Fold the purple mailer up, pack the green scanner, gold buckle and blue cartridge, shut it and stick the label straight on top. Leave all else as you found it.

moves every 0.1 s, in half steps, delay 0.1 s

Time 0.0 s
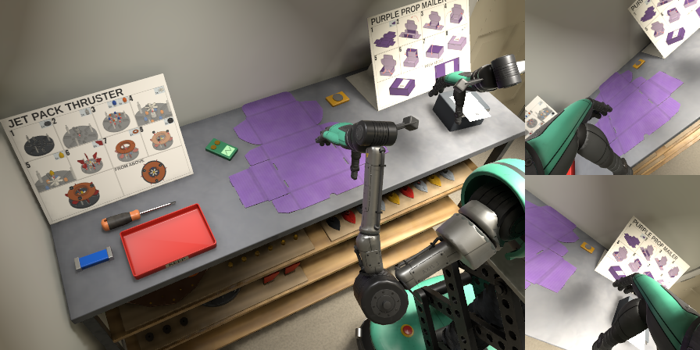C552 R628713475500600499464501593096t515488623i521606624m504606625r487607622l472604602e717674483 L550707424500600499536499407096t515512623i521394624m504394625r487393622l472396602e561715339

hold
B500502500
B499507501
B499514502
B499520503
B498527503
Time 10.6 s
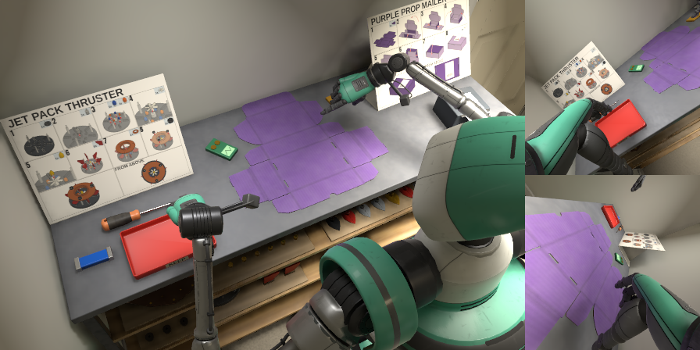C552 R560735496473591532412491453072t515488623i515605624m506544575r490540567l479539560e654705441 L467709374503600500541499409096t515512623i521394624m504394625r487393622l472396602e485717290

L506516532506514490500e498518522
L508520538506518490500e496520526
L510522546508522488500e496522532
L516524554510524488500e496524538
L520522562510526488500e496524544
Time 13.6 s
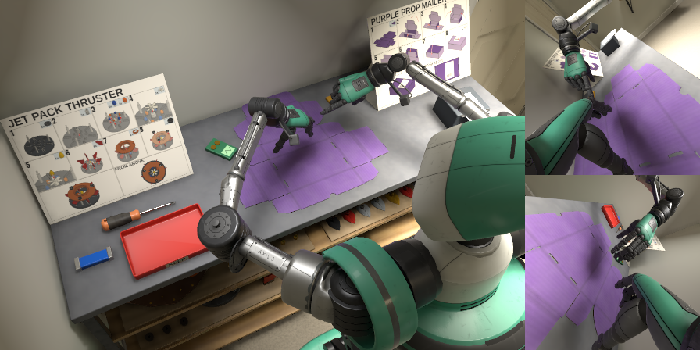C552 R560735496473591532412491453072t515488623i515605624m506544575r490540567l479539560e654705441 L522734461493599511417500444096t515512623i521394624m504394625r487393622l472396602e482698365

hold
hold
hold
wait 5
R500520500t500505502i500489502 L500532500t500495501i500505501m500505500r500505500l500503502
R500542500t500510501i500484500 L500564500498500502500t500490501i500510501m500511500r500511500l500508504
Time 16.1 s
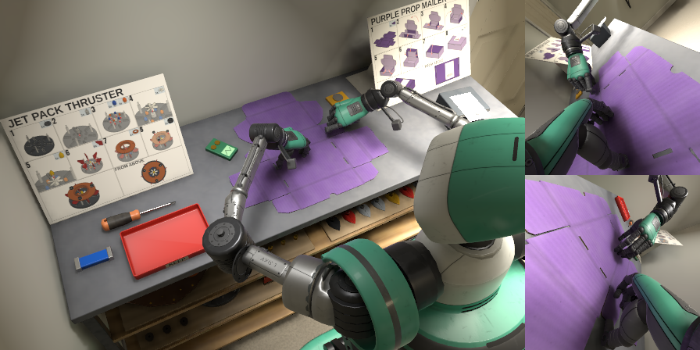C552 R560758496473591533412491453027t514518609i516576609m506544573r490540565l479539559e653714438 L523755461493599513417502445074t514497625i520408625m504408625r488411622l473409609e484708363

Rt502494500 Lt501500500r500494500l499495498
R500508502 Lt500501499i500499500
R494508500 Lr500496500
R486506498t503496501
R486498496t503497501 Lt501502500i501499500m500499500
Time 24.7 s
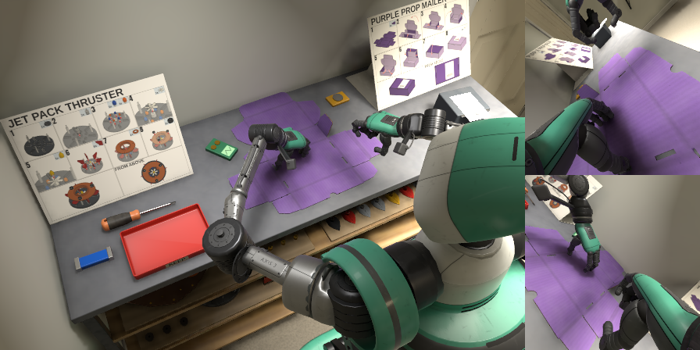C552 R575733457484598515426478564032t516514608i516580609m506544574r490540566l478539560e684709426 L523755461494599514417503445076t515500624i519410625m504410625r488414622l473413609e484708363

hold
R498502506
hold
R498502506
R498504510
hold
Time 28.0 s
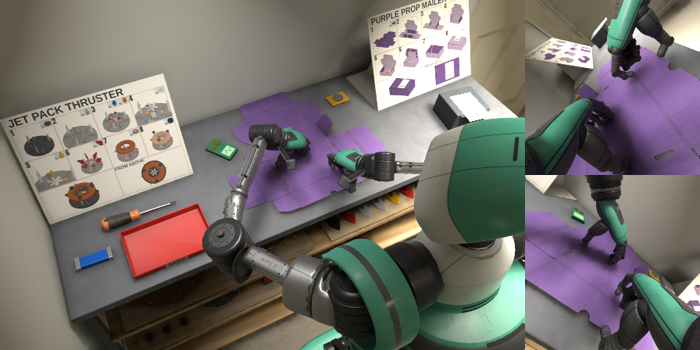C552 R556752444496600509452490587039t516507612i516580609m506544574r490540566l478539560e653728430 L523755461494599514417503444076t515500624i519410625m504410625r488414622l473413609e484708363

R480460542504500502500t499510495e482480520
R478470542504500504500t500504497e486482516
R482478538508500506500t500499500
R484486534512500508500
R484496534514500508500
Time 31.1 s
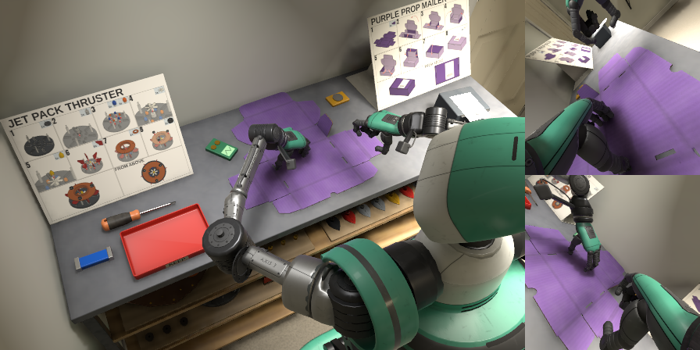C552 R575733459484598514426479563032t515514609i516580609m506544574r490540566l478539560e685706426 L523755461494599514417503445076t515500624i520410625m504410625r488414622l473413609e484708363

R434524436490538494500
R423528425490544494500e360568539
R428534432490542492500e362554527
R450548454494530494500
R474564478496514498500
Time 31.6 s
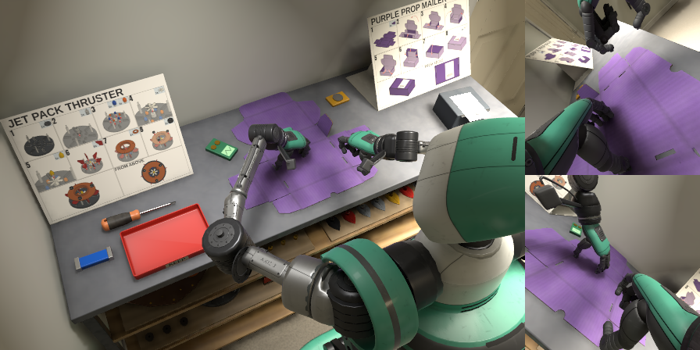C552 R560740442494599510449488585032t515514609i516580609m506544574r490540566l478539560e655722434 L523755461494599514417503445076t515500624i520410625m504410625r488414622l473413609e484708363

R492574494498506498500
R498572502
R498560504
R498544506
R498526504
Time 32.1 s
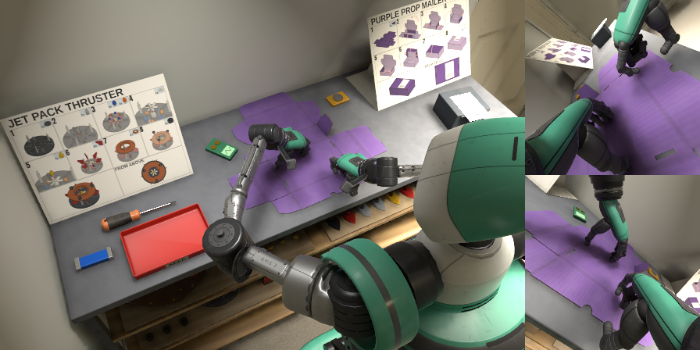C552 R558757440496599509453490588032t515514609i516580609m506544574r490540566l478539560e655728430 L523755461494599514417503445076t515500624i520410625m504410625r488414622l473413609e484708363

hold
R500508506
Rt501499501
R498508508t501498501
R494510518
R490508526e498492506
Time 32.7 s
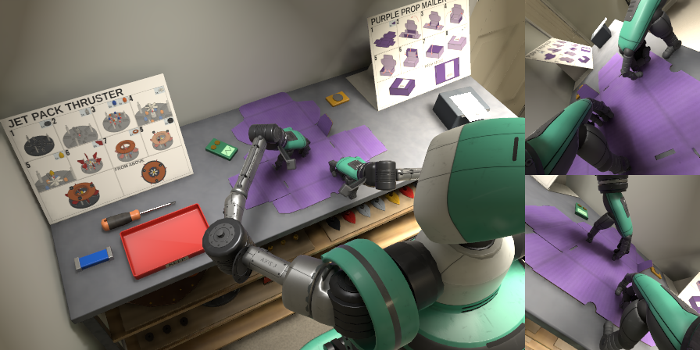C552 R558759440495599509453490588032t515514608i516580609m506544574r490540566l478539560e655728430 L523755461494599514417503445076t515500624i519410625m504410625r488414622l473413609e484708363

R492498524t501499502
R494486520
R494476518t500503501
R492466520t500505499
R488462526500500502500
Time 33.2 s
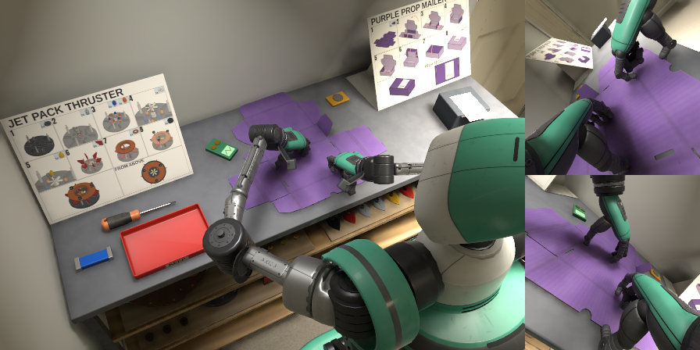C552 R557755443496600509452490587038t516509612i516580609m506544574r490540566l478539560e654726431 L523755461494599514417503444075t514500624i519410625m504410625r488414622l473413609e484708363

R484458534t499508497
R480462542504500502500t499509496
R478468548508500504500t499511495
R478482550510502506500t500511495
R478496550514502508500t500508496
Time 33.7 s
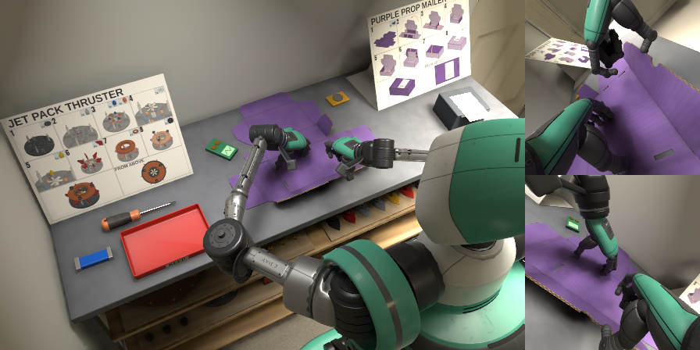C552 R553744449494599512452486587033t516513608i516580609m506544574r490540566l478539560e650722434 L523755461494599514417503444075t514500624i519409625m504410625r488414622l473413609e484708363

R480506544516500508500
R482508538514500508500t500502500e504498502
R484512534514500508500t500500501
R484516534512500508500t500499501
R484526534504500504500t500499502
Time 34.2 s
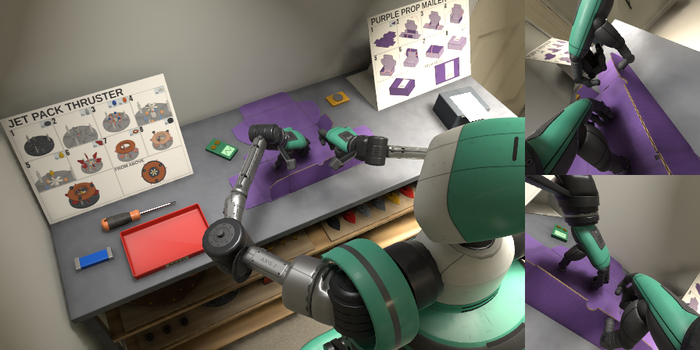C552 R548745459487596525454472584029t516518606i516580609m506544574r490540566l478539560e650723434 L523755461494599514417503445075t515500624i520409625m504410625r488414622l473413609e484708363

R484534534496500498500t500498502
R486540530492500496500t499497502
R488542526492500496500
R492548522494500496500t500497503
R496544520496500496500t501496503
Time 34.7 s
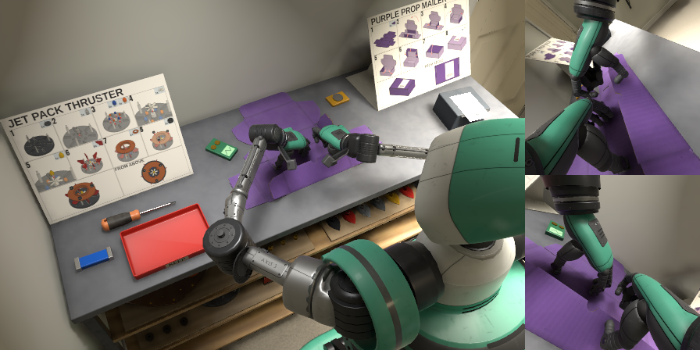C552 R545750464488597522453475585030t514517607i516580609m506544574r490540566l478539560e647723434 L523755460493599514417502444075t514499624i518409625m504410625r488414622l473413609e484708363

R506514516498494498500t502496504
R516476510500488500500t503495504e532480510
R522442504502484502500
R530426496502484502500t499497502
R548444490502482500500t499499500
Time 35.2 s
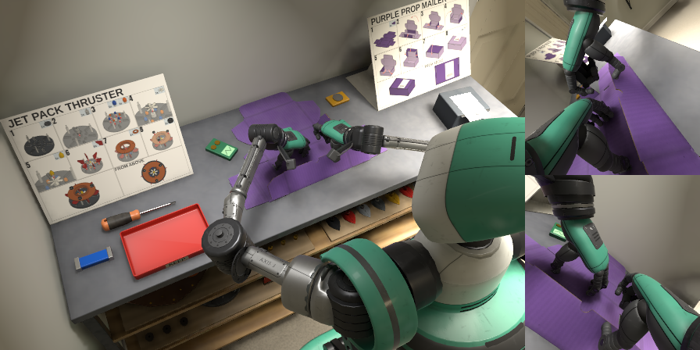C552 R548742465487597520446477581035t517512611i516580609m506544574r490540566l478539560e653718437 L523755461494599514417503445075t515500624i520409625m504410625r488414622l473413609e483708363

R568472488500478498500t499501499
R576488489496478498500t499503498
R578490489496478498500
R580490489496478498500
R574492491496478498500
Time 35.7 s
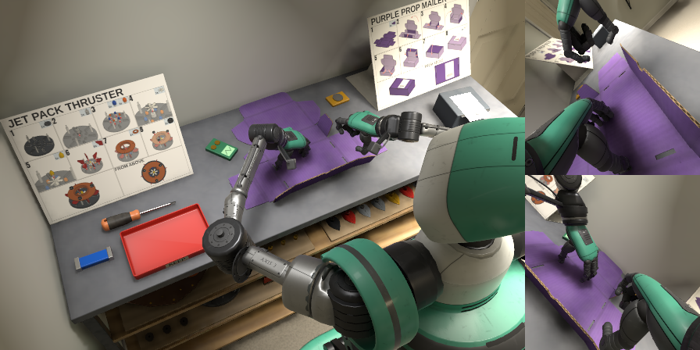C552 R567734461485597516431478569033t515514609i516580609m506544574r490540566l478539560e678709430 L523755461494599514417503445076t515500624i520410625m504410625r488414622l473413609e483708363

R544496494
R514500500498496498500
hold
hold
hold
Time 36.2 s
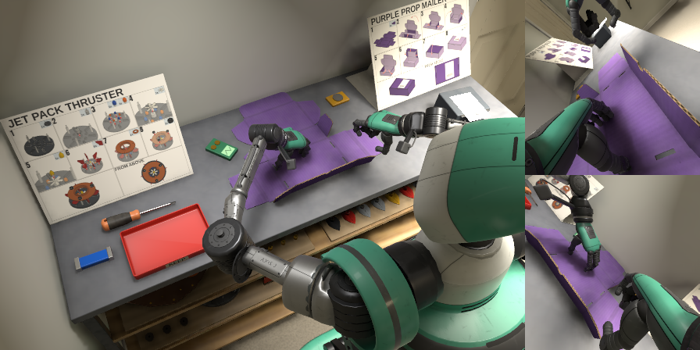C552 R575733459484598514425479563033t515514609i516580609m506544574r490540566l478539560e685705427 L523755461494599514417503445075t515500624i520409625m504410625r488414622l473413609e483708363

R468498480494516498500e452520526
R434494456490534494500e396542551
R418492445490542492500
R422498447492540492500
R444518460494530494500
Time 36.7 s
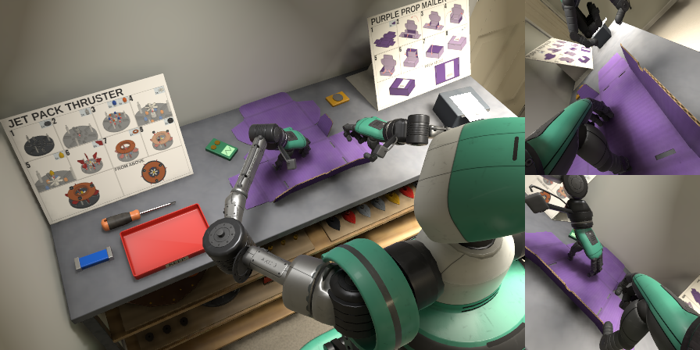C552 R563732449491599511442486580033t515514609i516580609m506544574r490540566l478539560e659713437 L523755461494599514417503445076t515500624i520409625m504410625r488414622l473413609e484708363

R466540476496518496500 Lt500498500r500496500l500493498
R486554492498510498500 Lt500500501i501497500m500496500r500491500l500491497
R494558504 Lt500498500i501500500m500500499r500501500l500502500
R492552518 Lt500499500i501497500m500497500r500495500l500497499
R484538532500498502500e504502498
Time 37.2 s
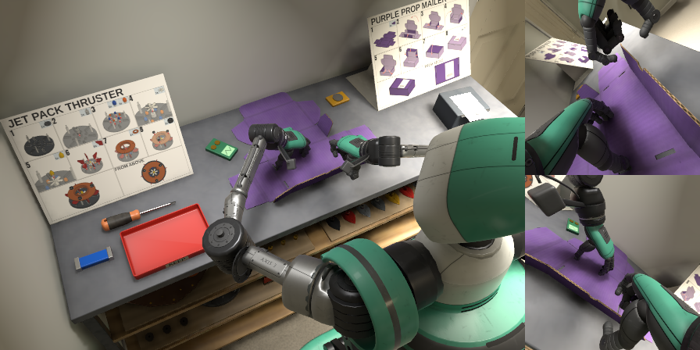C552 R556743444495599509452490587033t515514609i516580609m506544574r490540566l478539560e652720436 L523755461494599514417502445076t515500624i520409625m504408625r488411622l473409608e484708363

R478510542506498504500 Lt500498500i501500500m500502500r500505500l500504501
R476488550512500506500 Lt500500501i501497501m500499500r500499500l500499500
R474488552518500510500 Lt500498500i501501501m500503500r500507500l500506502
R472500554520500512500 Lt500499500i501497501m500498500r500495500l500496498
R472518554514500508500
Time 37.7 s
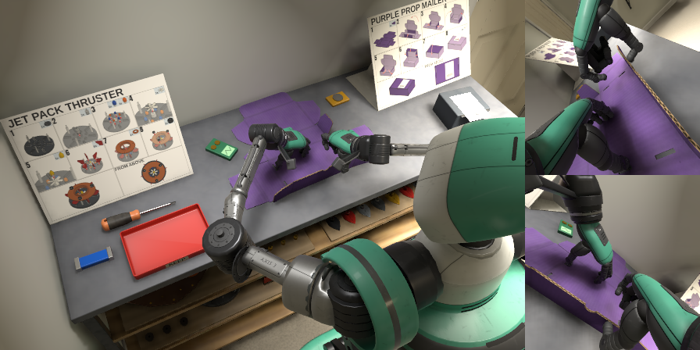C552 R550744456490598520453478585033t515514609i516580609m506544574r490540566l478539560e651719436 L523755461494599514417503445076t515500625i520409625m504408625r488411622l473410609e484708363

R474534552506500504500 Lt500498500i501500500m500502500r500504500l500502500
R480548544498500500500e488506498 Lt501500500i501497500m500499500r500498500l499495498
R484554534494500498500e488506498 Lt500498500i501501500m500503500r500506500l499502500
R490558524494500496500e492510496 Lt500500501i501497500m500498500r500495499l499496499
R496562524t503501501 Lt501498500i502501500m500502500r500505499
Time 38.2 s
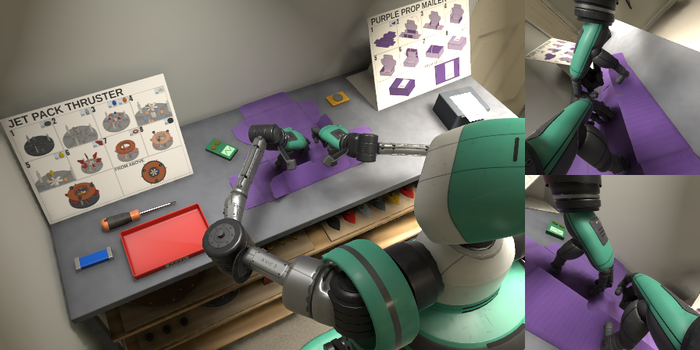C552 R545750465488597521453476585033t513513607i516580609m506544574r490540566l478539560e647720436 L523755460493599514417502444076t513499624i518409625m504408625r488411622l473412610e484708363

R506528520498496498500t504500502 Lt502501500i503498500m500498500r500495500l499492497
R492510514498500500500t505500502 L494510514498500498500
Ll500501500
Rt503501501 Ll500497499
hold
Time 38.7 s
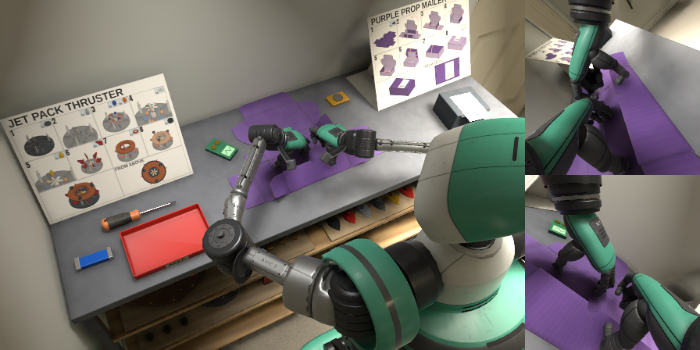C552 R544750465489598518452479585034t515513608i516580609m506544574r490540566l478539560e647719437 L523755461494599514417503444080t516502624i520407625m504406625r488406622l473410609e483708363

R496516510t503503501
hold
R502504508502498500500t503502502 L496514504
R516472506504490502500 L496524504
R534446502504482502500t502503502 L496530504
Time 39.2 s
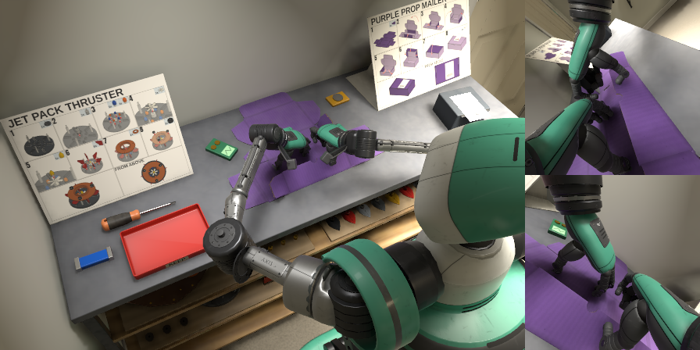C552 R545749465489598519450478584034t517513609i516580609m506544574r490540566l478539560e649718437 L523755461494599514417503444080t516501624i521406625m504406625r488406622l472404607e484708363

R556442494504476502500e578462501
R572458491502474500500t499502500e596458493
R582474489498474498500t498500499
R584486489496476496500t498499499
R586490487496476496500t498498499
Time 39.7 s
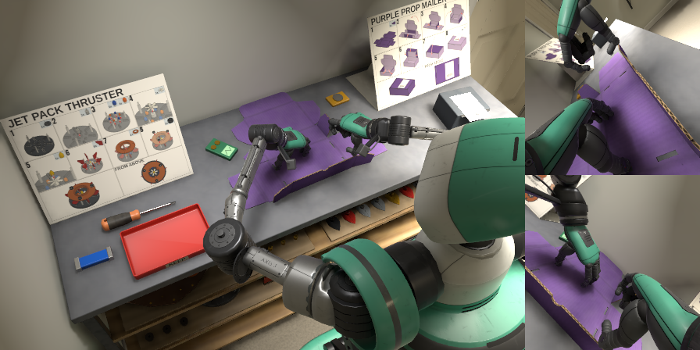C552 R562737462484597518433476571031t517515610i516580609m506544574r490540566l478539560e674708433 L523755461494599515417503444080t516502624i521407625m504406625r488406622l472404607e484708363

R572490489496480498500
R540494496498488498500
R510502502498496498500
L494530502
R496502504498500500500
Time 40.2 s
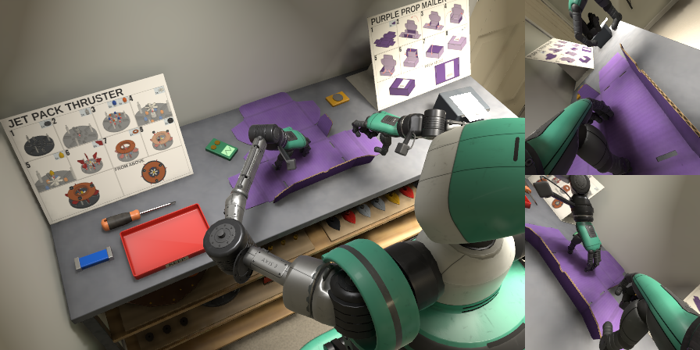C552 R575735460484598515425478563033t516514609i516580609m506544574r490540566l478539560e685702428 L523755461494599515417504444080t515502624i521407625m504406625r488406622l472404607e484708363

R500514502
R502546502
R500574504
R496580514
R486564528
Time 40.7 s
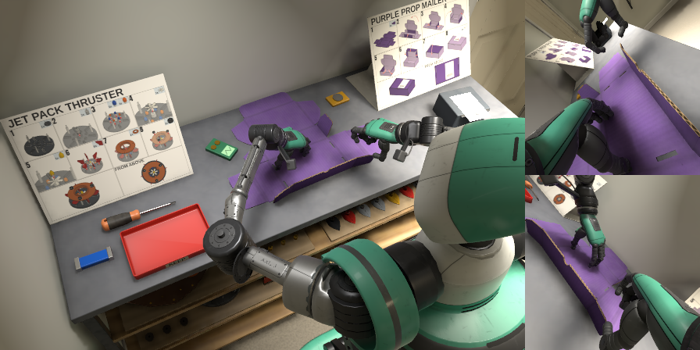C552 R575745459484598514425478563033t515514609i516580609m506544574r490540566l478539560e686706426 L523755461494599515417503444080t515502624i521407625m504406625r488406622l472404607e484708363

R474536548
R462512558e458514524
R452498556
R444494540498502498500t500501500
R438492516496508496500
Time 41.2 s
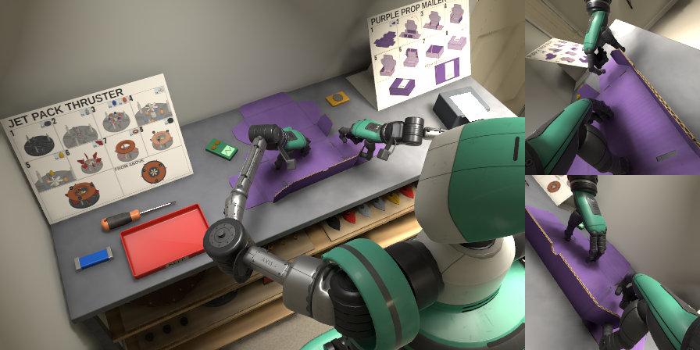C552 R566751471484598514425479563034t516513609i516580609m506544574r490540566l478539560e674711432 L523755461494599515417503444080t515502624i521407625m504406625r488406622l472404607e484708363

R438494498492516492500
R446500488486524486500t500501499
R452506480486524486500
R450508472492514492500
R452498470t502500500e448504510
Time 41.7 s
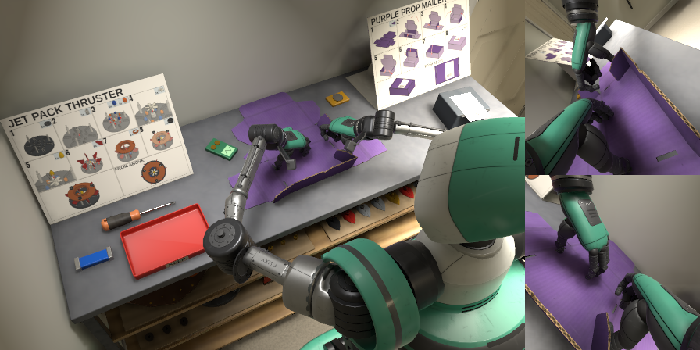C552 R552750468494600506435492576032t514514608i516580609m506544574r490540566l478539560e654715437 L523755461494599515417503444080t516502624i521407625m504406625r488406622l472404607e484708363

R462472482e460490512
R470450494500502500500e466482512
R472442502
R488452508500492500500
R522478520502468500500
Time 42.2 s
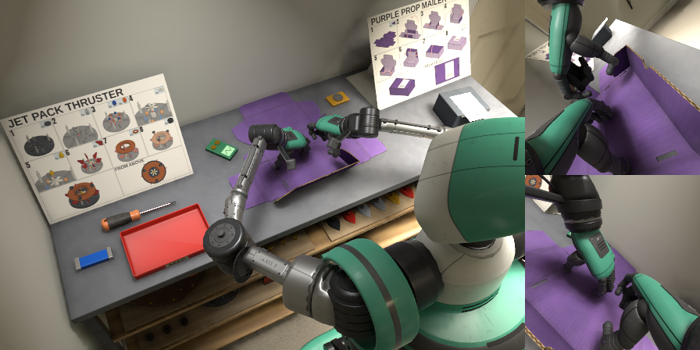C552 R543739463495600506435492576032t516514608i516580609m506544574r490540566l478539560e646711440 L523755461494599515417503444080t516502624i521407625m504406625r488406622l472404607e484708363

R552496534504450500500
R566504538504444500500
R566506538504442500500
R564506538504442500500
R562504540504442500500
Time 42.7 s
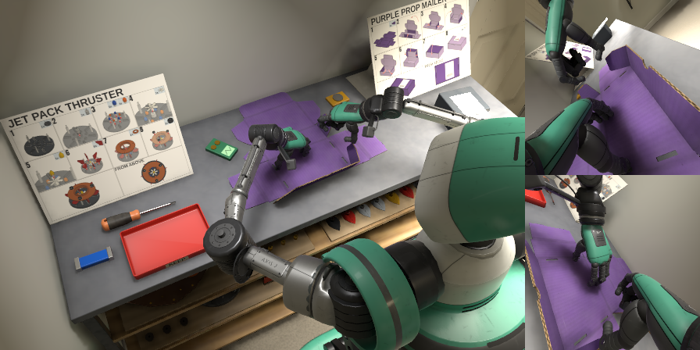C552 R558738471492599507408490538032t516514608i516580609m506544574r490540566l478539560e666707437 L523755461494599515417504444080t515502624i521407625m504406625r488406622l472404607e484708363

R562506540504442500500
R562506538504442500500
R562506538504442500500
R562508538504442500500
R560514538504442500500
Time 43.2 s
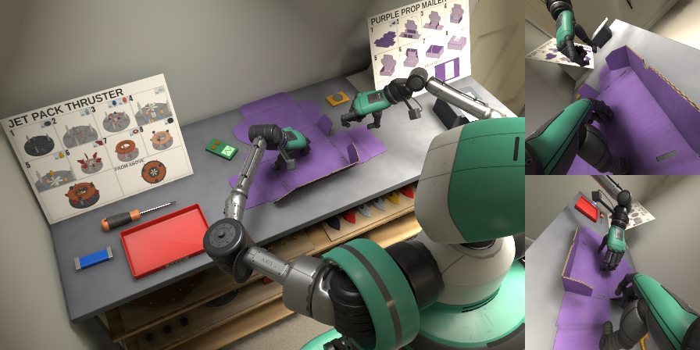C552 R575738480487599506402488485032t516514608i516580609m506544574r490540566l478539560e671706436 L523755461494599515417503444080t515502624i521407625m504406625r488406622l472404607e484708363

R554526534504448498500
R536548524504464498500
R518566514502480498500
R504574508
R498570506e494516496
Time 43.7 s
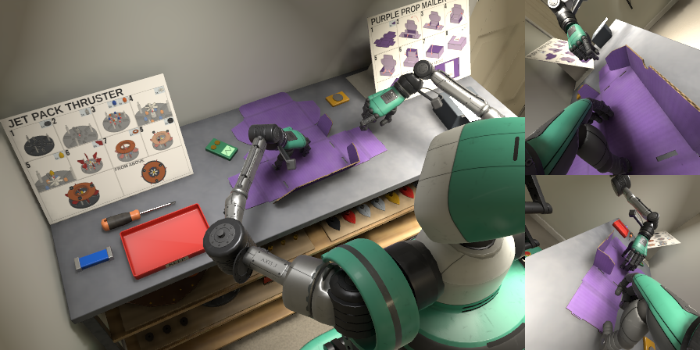C552 R586749485485599504413488453032t516514608i516580609m506544574r490540566l478539560e666710436 L523755461494599515417503444080t515502624i521407625m504406625r488406622l472404607e484708363

R496556504
R496540502
R496522504500500500500
hold
R498510504t499499501
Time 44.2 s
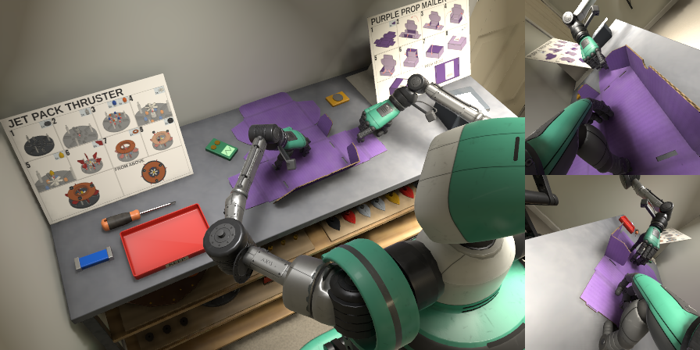C552 R586759485485599505413489453032t516515608i516580609m506544574r490540566l478539560e665711436 L523755461494599515417503444080t515502624i520407625m504406625r488406622l472404607e484708363

Rt499499502
R494510502
R484510496t499499502
R478506492t499499502
R482496496
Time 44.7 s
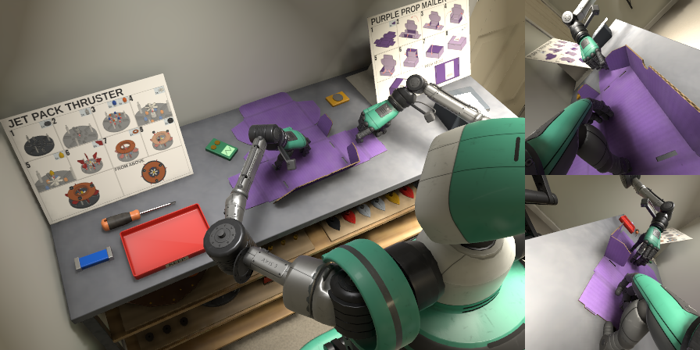C552 R584758484485599505413490453034t515513609i516580609m506544574r490540566l478539560e665712436 L523755461494599515417503444080t515502624i520407625m504406625r488406622l472404607e484708363

R486486498
R486474498
R482466496t500503499
R474460490t500505498
R464462486
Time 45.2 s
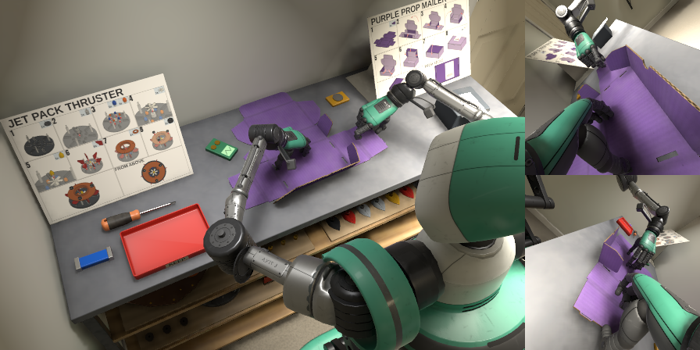C552 R582751483485599505412489453038t515509611i516580609m506544574r490540566l478539560e665710437 L523755462494599515417504444081t515503624i521408625m504406625r488406622l472404607e484708363

R454466480t500507497
R466482486496500502500t500508496
R508510508494498506500t500508496
R542544528492498510500t501506498e518510490
R544574530492498514500e514520488
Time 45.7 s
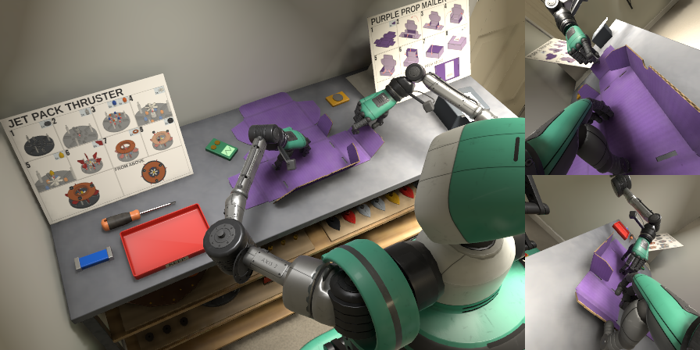C552 R582748483482598503413485453030t515516607i516580609m506544574r490540566l478539560e665709437 L523755461494599515417503444080t515502624i521407625m504406625r488406622l472404607e484708363

R522574516490498516500
R484538496488498518500t500497501
R460496484490498520500t500496502
R456468480490496520500t500497502
R464446486490498518500t500498502
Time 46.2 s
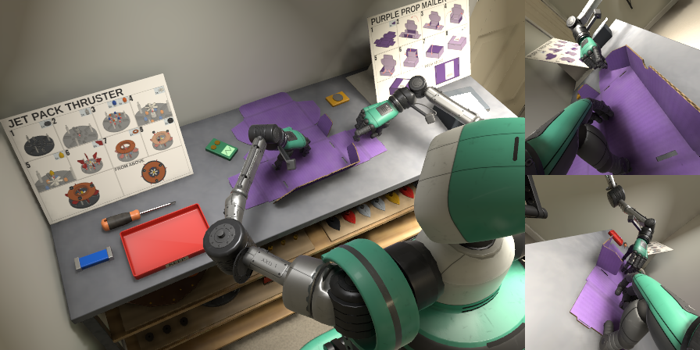C552 R578754481465594494418466453032t515514608i516580609m506544574r490540566l478539560e664715435 L523755461494599515417503444080t515502624i521407625m504406625r488406622l472404607e484708363

R468436488490498514500t500499501
R466434488492498510500
R458438484496500508500t500500499
R450448480498500506500e492488508
R444456476
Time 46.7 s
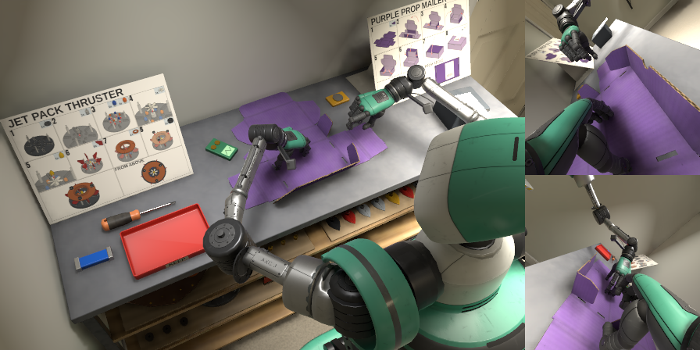C552 R568736476456589489422457454033t515513609i516580609m506544574r490540566l478539560e662713436 L523755461494599515417503444080t515502624i521407625m504406625r488406622l472404607e484708363

R438468474498500502500
R434482470
R444476476
R476440494
R500430508502504494500
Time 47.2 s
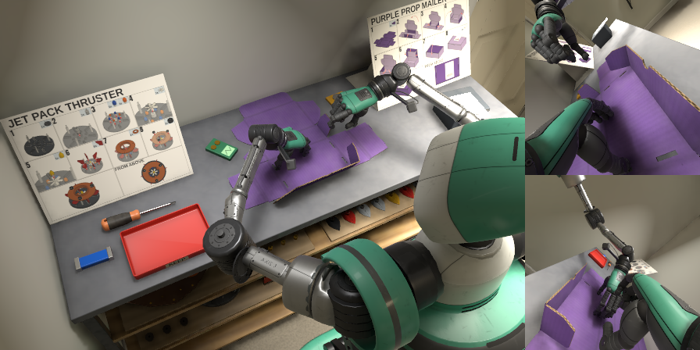C552 R554725469456589488423456454033t515513608i516580609m506544574r490540566l478539560e656711439 L523755461494599514417503444080t516502624i521407625m504406625r488406622l472404607e484708363

R502468510508510482500
R494510510514516470500e504464510 L496520500
R490526510518520464500 L494494498496498504500
R488526510518522464500 L496464496494496504500
R490524506518520466500 L498438494496496502500
